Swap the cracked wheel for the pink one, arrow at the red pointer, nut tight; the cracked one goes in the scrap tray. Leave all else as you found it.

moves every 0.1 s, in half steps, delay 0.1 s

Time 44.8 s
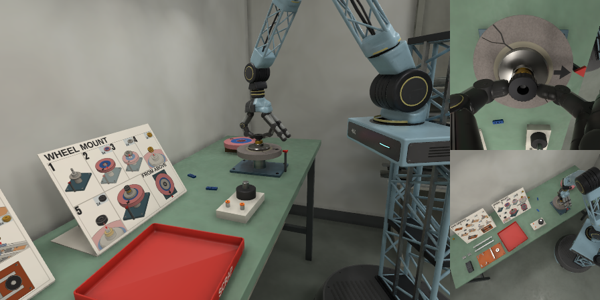C516 R535573550500600500592500460037t500466661i530619662m500526658r470619662e580417487

R500498502500396500500i500492506r500492506
R500498502500396502500t500519489i500492505r500492505
R500498500498398502500t500518490i500492505r500492505
R498498502498398502500i500495503r500493504
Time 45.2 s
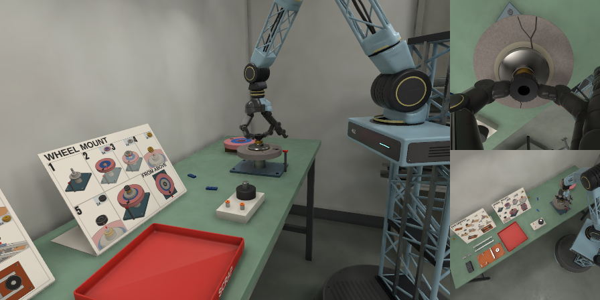C516 R535573550500600500595500532036t500468660i530610669m500527658r470610669e585415495

R498498500500398502500i500494503r500492504
R496498499500398502500
R496498499498398502500i500495503r500494503e524496538
R496498499498398502500i500495502r500494503
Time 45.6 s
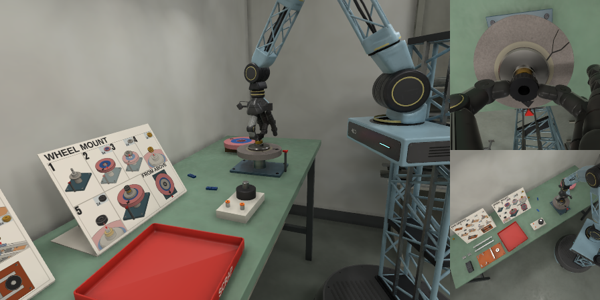C516 R535573550500600501549499587036t500468659i530602673m500527658r470601674e589414501

R496498499498398502500
R495498497498398500500
R495498497496398499500t500517491i500497501
R495498495496396499500
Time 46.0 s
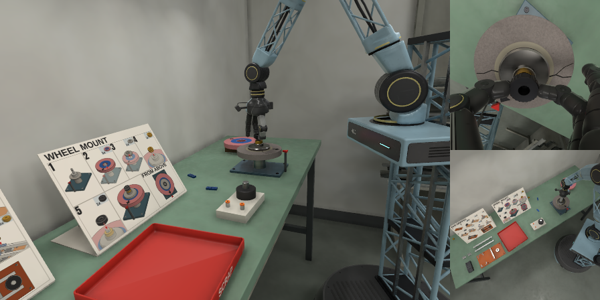C516 R535573551500600501478499598036t500468660i530597675m500527658r470595676e593413508

R495498493498396500500
R495498493498398500500
R495498493498398500500
R498498491496398499500m500475489
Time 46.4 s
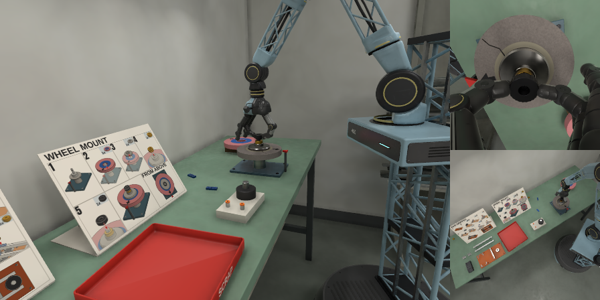C516 R534573551500600501418499558036t500468660i530595676m500527658r470595676e596413513

R498498491498398500500
R498498491498398498500
R500498490498396498500
R500498490498396498500e519504533
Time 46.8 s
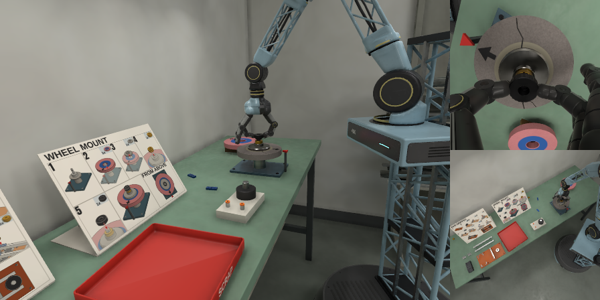C516 R534573551499600500401499488036t500467660i530595676m500526658r470595676e600413519

R502498490500398498500e521504534
R504498491500398500500e520504531
R504498493500398500500t500517491m500477490
R506498493500398498500
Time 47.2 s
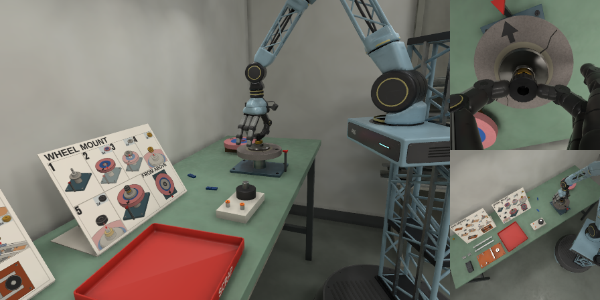C516 R533573550499600500434499425036t500467660i530595676m500526658r470595676e604414527

R505498495500398498500m500478490
R503500497500398500500t500517492m500477489
R505500497498398500500
R505498497498398500500
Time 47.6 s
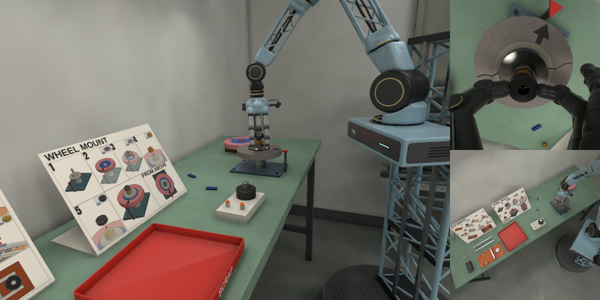C516 R534572550500600500502500400036t500467659i530595676m500526659r470595676e607415533

R504498499500398500500
R504498501500398500500m500476488
R502496500500398500500
R502496502498400500500
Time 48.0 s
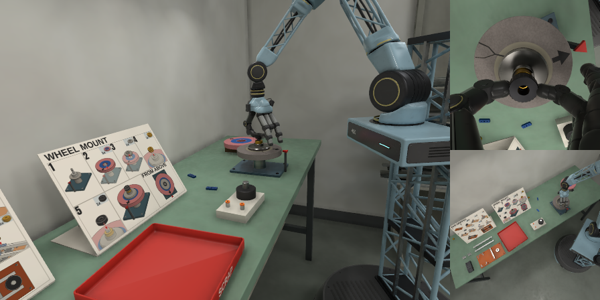C516 R535572549500600500568500427036t500467659i530595676m500526659r470595676e612418541

R500498500498412500500e527522551
R500498500500432500500e532528559
R500498500500460502500
hold
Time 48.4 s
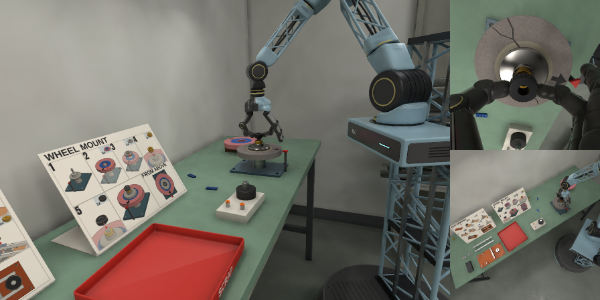C516 R535572549501600500598500481036t500467659i530595676m500526659r470595676e617422551

R500498500500498500500
hold
hold
R500490500e511500507
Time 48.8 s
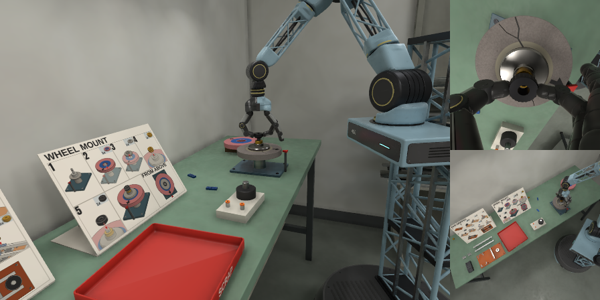C516 R535572550500600500599500488036t500467659i530595676m500526659r470595676e619423553

R500478498e519500508
R496468499500510500500e521498507
R490464500500522500500e513494495
R476472497500550500500
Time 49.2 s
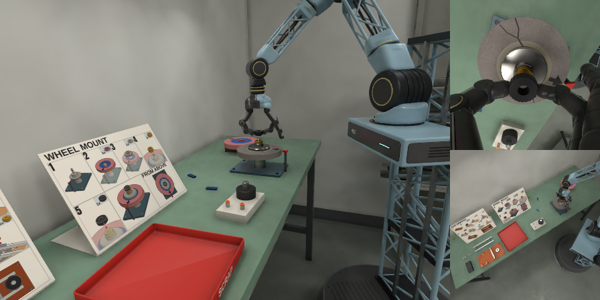C516 R535568550500600500599500486036t500467659i530595676m500526659r470595676e621423554

R464486494500576500500
R455494492500594500500
R452498493500598500500
R452498493500598500500
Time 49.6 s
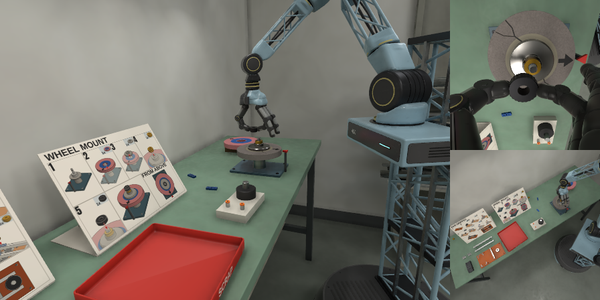C516 R528564549500600500581500441036t500467659i530595676m500526659r470595676e616421548

R454500494502594500500
R456502494502594500500
R456500494502594500500
R457500492500594500500
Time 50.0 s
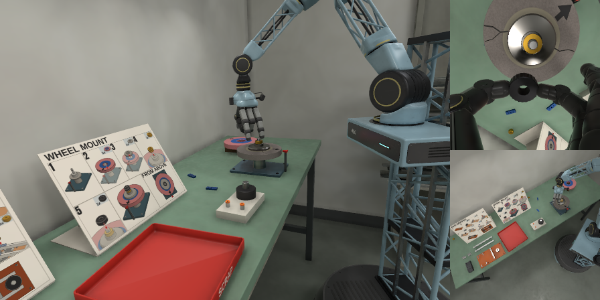C516 R518565548500600500525500403036t500467659i530595676m500526659r470595676e606420541

R457500492502594500500
R457500492502594500500t500517493m500475487
R457498492502592500500e459506474
R456498494500592500500
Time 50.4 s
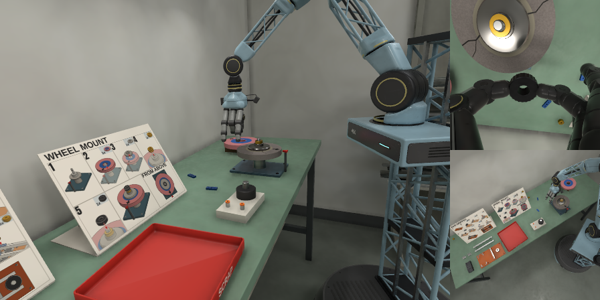C516 R509565546500600500459500409036t500467659i530595676m500526659r470595676e596420534

R458502497500594500500
R456502494502594500500
R455502492502594500500
R455506492502594500500
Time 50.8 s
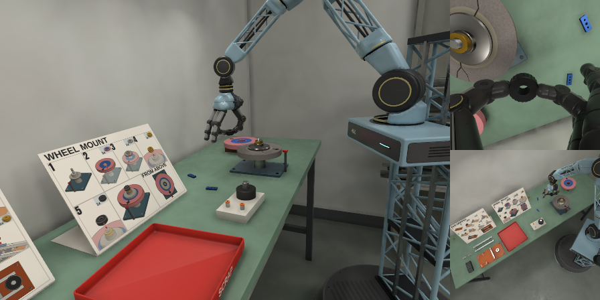C516 R500565545500600500411500454036t500467659i530595676m500526659r470595676e588422529

R456512494502594500500
R457520492502592502500
R459532493503592503500
R459556493505590505500
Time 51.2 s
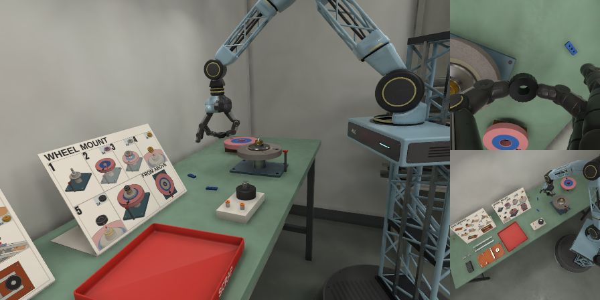C516 R491568544500600500402500519036t500467659i530595676m500526659r470595676e578426522

R464580494505576507500
R480600496506546510500
R494608499506518510500e449544499
R502610498508504510500e452546503
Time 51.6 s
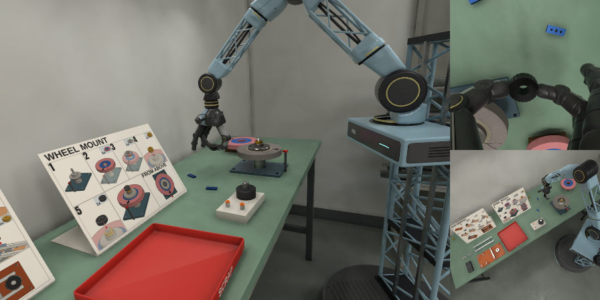C516 R484583543497600503425496566036t500467659i530595676m500526659r470595676e565433516

R502598498506500508500
R505574497505498507500
R502550498503498505500
R502534500
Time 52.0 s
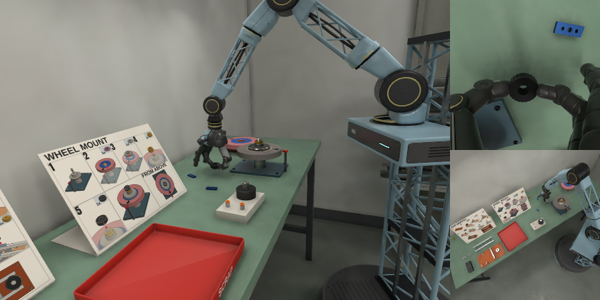C516 R484603542492599507427490567036t500467659i530595676m500526659r470595676e556442517

R502526500
hold
hold
hold
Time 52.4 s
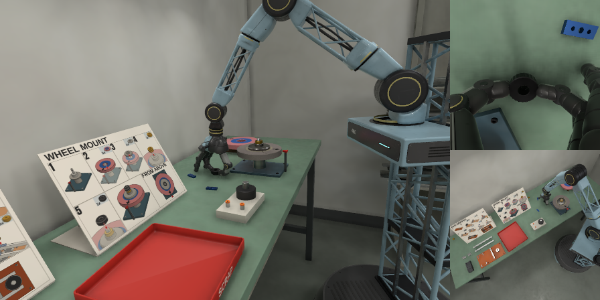C516 R484608543491599508426488567036t500467659i530595676m500526659r470595676e554445517

R500500500
Rt500510497m500484493
Rt500502499m500497499
R500498500t500499500m500500501
Rm500501500
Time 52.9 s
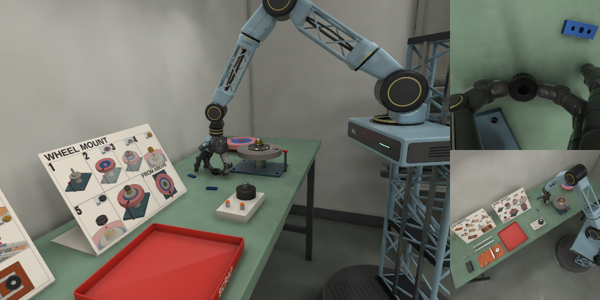C516 R484608543491599508426488567038t500466660i530595676m500527659r470595676e554445517

R500496500t500499499
R500482498m500500499
R500466498t500496500m500502499
R500452500t500493504i500514493m500508503r500513493
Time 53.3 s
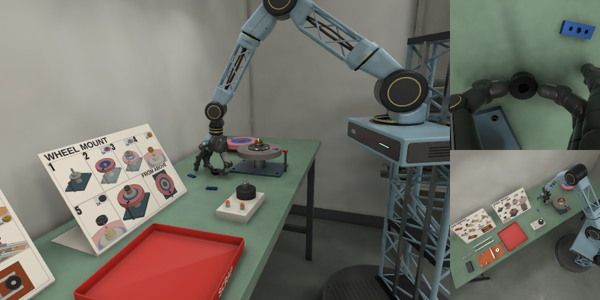C516 R484606542491599508426488567040t500464659i530595676m500528659r470595676e554444516

R500440500i500517491m500509505r500519489
R500422502t500498502i500517490r500523486
R500404500t500501500i500516489r500516489
R502394500t500502499i500514490m500501501r500512491
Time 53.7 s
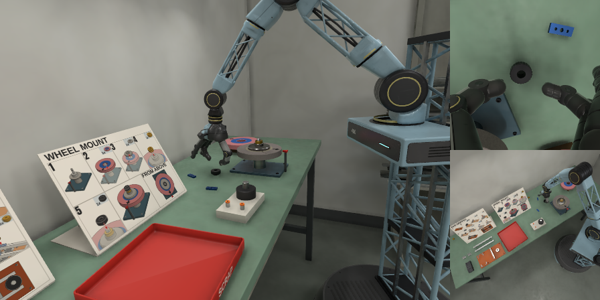C516 R484592543491599508426488567054t500459662i530611667m500537664r470615665e561437515

R508394502i500511492r500506495
R526398504498500498500t500501500
R552412508497500495500t500499500i500502498r500504496
R577436513495500495500t500499500r500502498
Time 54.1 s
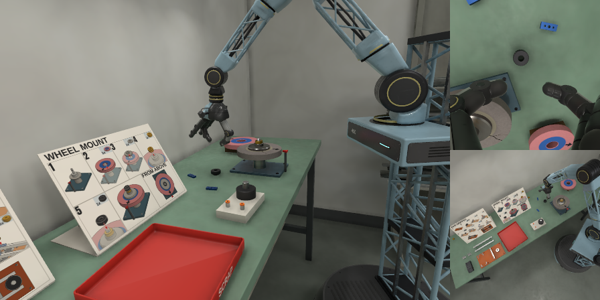C516 R488571543491599508426488567053t500461662i530624658m500537664r470623658e573426512

R595462515495500495500
R605484518495500493500
R609496517494500492500
R609502517494500492500
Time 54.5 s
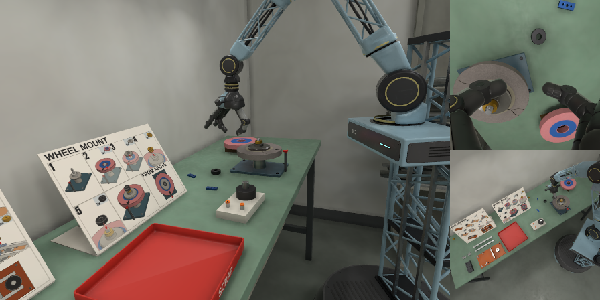C516 R507564546494600505426493567054t500460662i530624657m500537664r470625657e588416511

R607500518494500492500
R603500515494500492500
R587506514495500493500e541486509
R557518509
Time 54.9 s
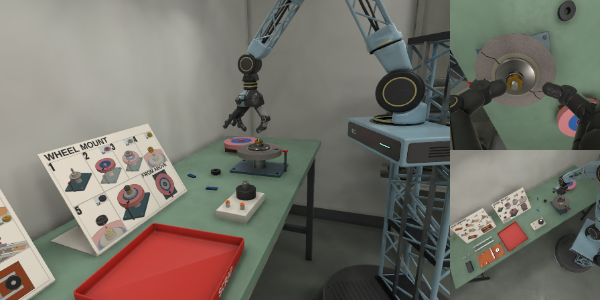C516 R529564549498600501426498567054t500460662i530624657m500537664r470625657e599411512

R526524504
R506516501
R502506500
hold
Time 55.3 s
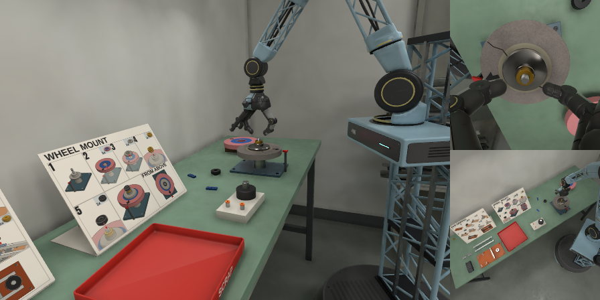C516 R534568550500600500426500567054t500460662i530624657m500537664r470625657e601411514

hold
hold
R500512502t500503496m500497496
R500524502t500505496m500495496
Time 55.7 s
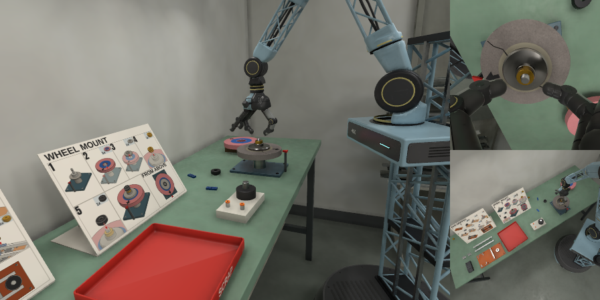C516 R534568550500600500426500567054t500460662i530624657m500537664r470625657e601411514

R498534502t500505496
R498532502498502500500m500496498
R500530502m500496499
R500528502500500500500t500501500m500495500
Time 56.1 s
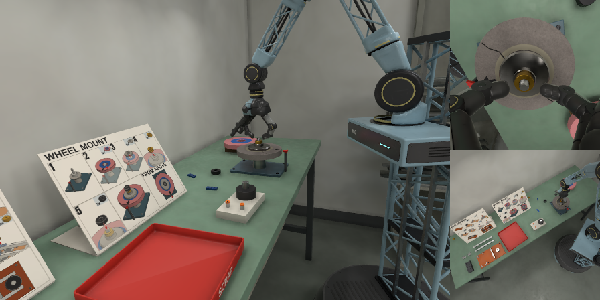C516 R534574550500600499426501567044t500465657i530624657m500532660r470625657e597414516

R500518500t500502501
Rm500498500
Rt500502500
Rt500504499i500498502m500496498r500498502
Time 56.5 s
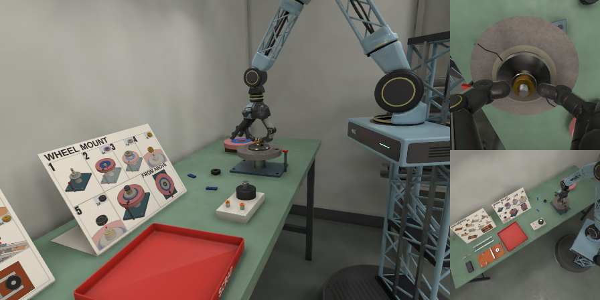C516 R534577550500600500426500567038t500467658i530624657m500528660r470625657e594415518

Rt500502500i500500499m500498500r500500499
Rt500505500m500495500r500500499
Rt500507501i500501499m500496501r500501499
Rt500510500m500495500
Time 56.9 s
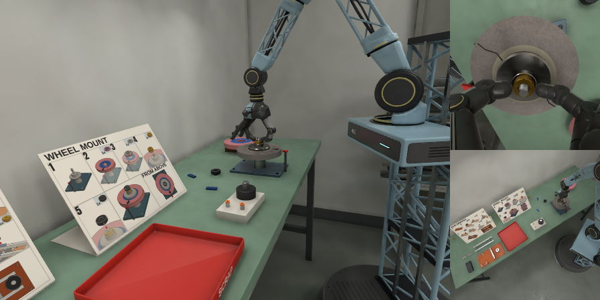C516 R534577550500600500426500567031t500470658i530623657m500525660r470624657e594415518

Rt500504500m500495500
R500500502t500500498i500497502m500495497r500497503
Ri500495504r500495504
Ri500495505m500495497r500494505
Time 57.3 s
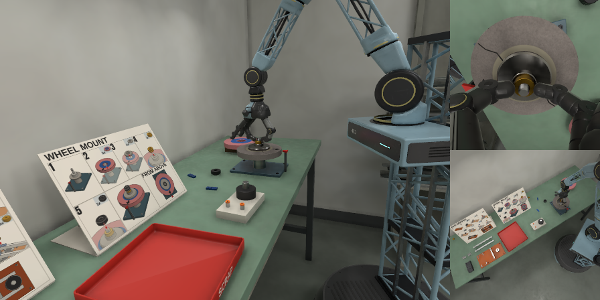C516 R534577551500600500426500567026t500472658i530623658m500522660r470624658e594415518

Rt500503499m500495499r500495504
Ri500496503m500496500
Ri500498501r500498502
hold
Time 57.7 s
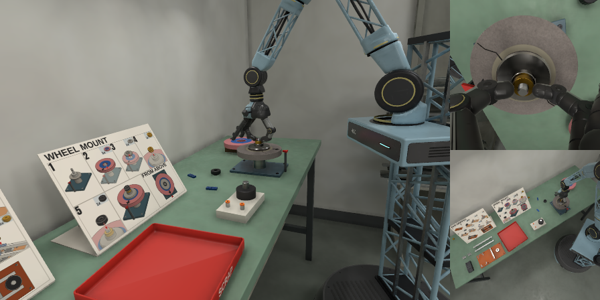C516 R534577551500600500426500567025t500472657i530618663m500521659r470618662e594415518

Ri500499500
Ri500499501
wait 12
Rt500502500m500498500
Rt500500499m500499500
Rt500499500m500501500
hold
Rt500498500m500502500
Rt500498500m500502500
Rt500496500m500503500
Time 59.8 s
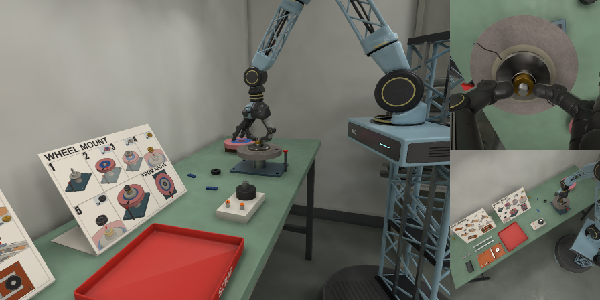C516 R534577551500600500426500567028t500471657i530617663m500522659r470618663e594415518

Rt500498500m500503500
Rt500500501i500502499m500503500r500502499
Ri500505496m500502501r500504496
Ri500505495r500505496
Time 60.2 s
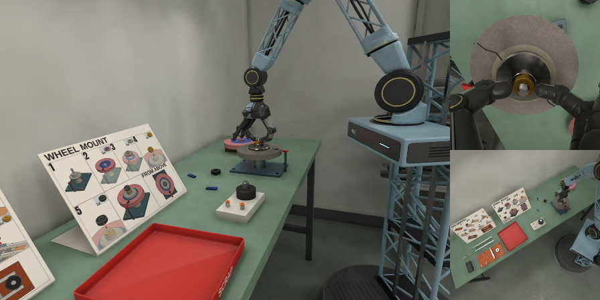C516 R534577551500600500426500567033t500469658i530619662m500526659r470619662e594415518

Rt500501500i500504496m500501501r500505496
R500502500r500504497
R500506500t500501500i500508493r500504496
hold
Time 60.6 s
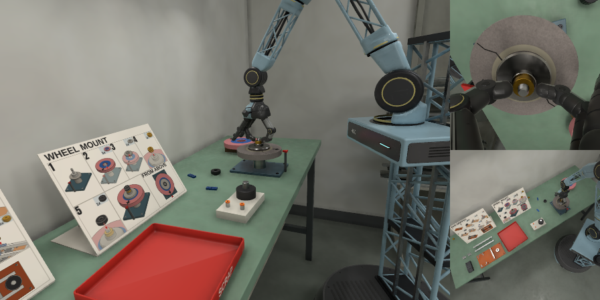C516 R534577551500600500426500567033t500470658i530619662m500526660r470623659e594415518

Ri500505496r500503497
R500500502r500503497
hold
hold
R500500500r500503497
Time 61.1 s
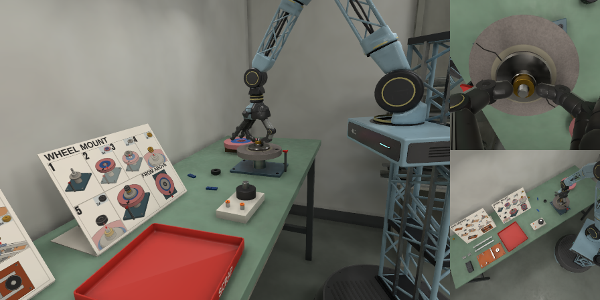C516 R534578551500600500426500567033t500470658i530624657m500526660r470620661e594416519

Rm500498500r500505496
Rm500495500
hold
Rm500495500
Rt500503499i500499500m500496498r500502498
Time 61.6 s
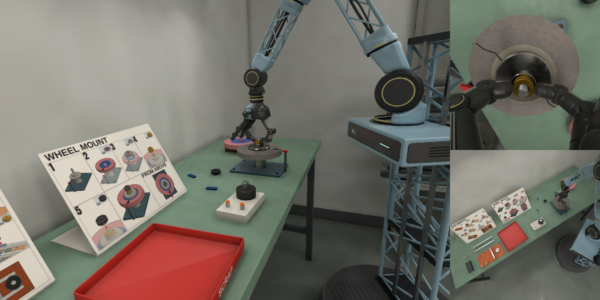C516 R534578551500600500426500567030t500470658i530624657m500523660r470623659e594416518

Rt500510496i500496503m500486493r500498501
Rt500516493i500493506m500478487r500495504
Rt500517492i500492506m500476486r500492506
Rt500517492i500492506m500475486r500494505
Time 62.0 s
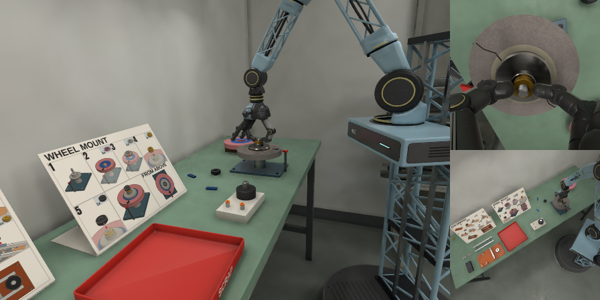C516 R534578551500600500426500567026t500472657i530620661m500521659r470616664e594416519

Rt500517492i500492506r500496503
Ri500492505r500498501
Ri500492505r500498501
Ri500492505r500498501
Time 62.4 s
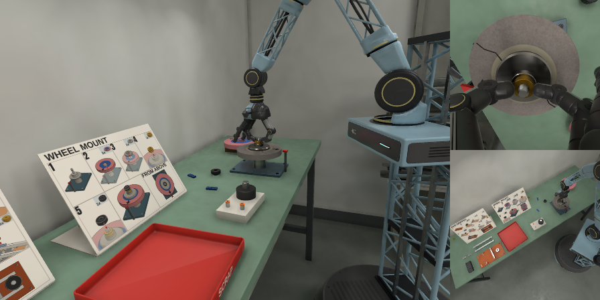C516 R534578551500600500426501567025t500473657i530610668m500521659r470609669e594416519

Ri500492505m500476486r500495503
Rt500516493i500492505m500476487r500494503
Ri500492504
Ri500494503r500496502
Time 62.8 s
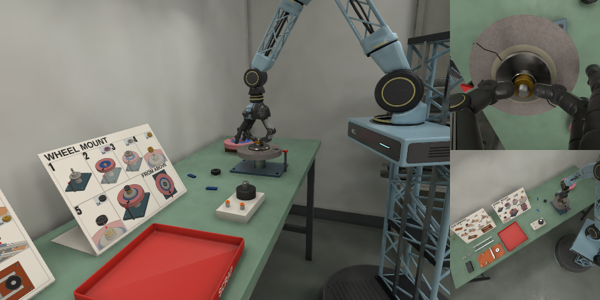C516 R534578551500600500426501567025t500473657i530601674m500521659r470604672e594416518

Rr500495503
Rt500515493i500497501m500477487r500494503
R500500500r500496502
R500490500m500477488
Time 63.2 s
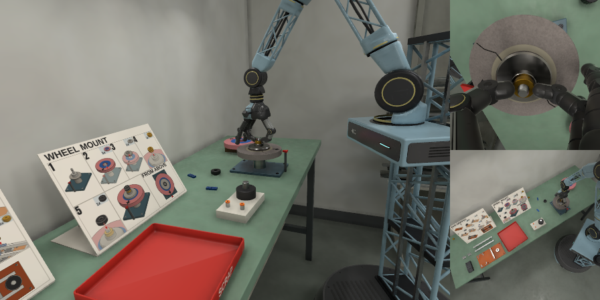C516 R534578551500600500426501567025t500473657i530595676m500521660r470598675e594416518

R500478500r500498500
R500470500m500478488
R498464500t500514493m500479488r500498501
R498462500t500513493m500481489
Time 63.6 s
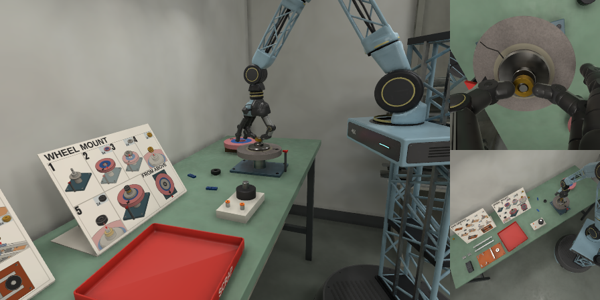C516 R534574551500600500426500567025t500473658i530594676m500521660r470595676e596414517

R495462493t500512494m500483491
R485470466m500484491
R471478436t500511494m500485492
R460490413
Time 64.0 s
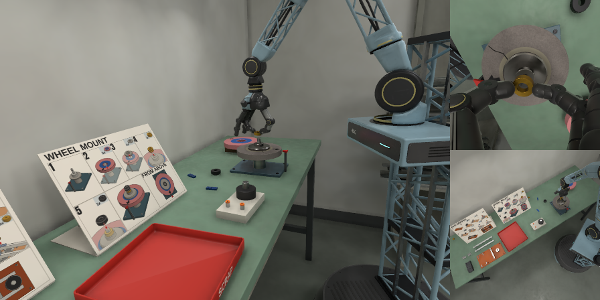C516 R532567546500600500426500567025t500473659i530594676m500521660r470595677e600411513

R454496403
R455500400
R455504400
R457516402502500502500
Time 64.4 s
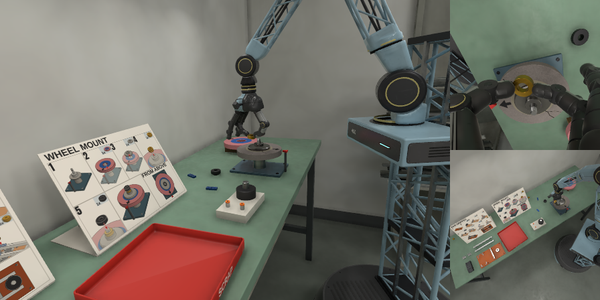C516 R523566527500600500426500567025t500473659i530594676m500521660r470595677e597411506

R459534409t500510494m500486493
R467562427503498505500
R477586450503498505500
R492602473505500507500
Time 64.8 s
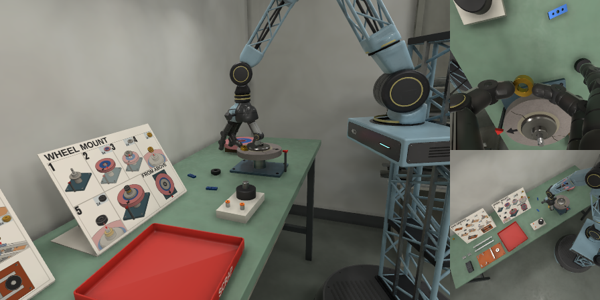C516 R515575510499600502425498567025t500473659i530594676m500521660r470595677e588414499

R498608491505500507500
R502604498505500507500
R502596500505500507500
R502574502505500507500
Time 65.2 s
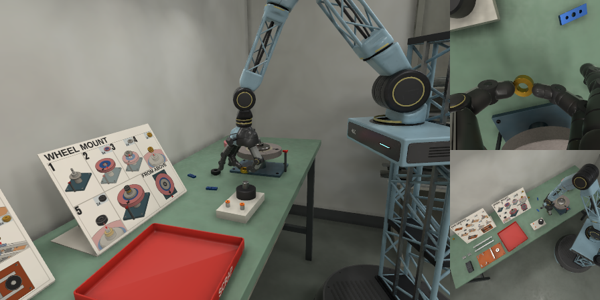C516 R514596507495600505426493567025t500473658i530594676m500521660r470595677e572424497

R504552501
R503534503
R502526502
R500516502
